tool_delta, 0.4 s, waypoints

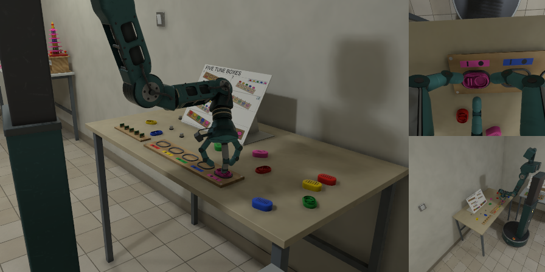R 57 459 1042, 1 100 1, -11 -1 99, 55, tips 0 -36 141, 31 18 141, -31 18 141. Base. Camera 495, 0 32 95, 100 0 0

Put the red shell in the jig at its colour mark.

R496516458490492485501t500500501i500501501m500500500
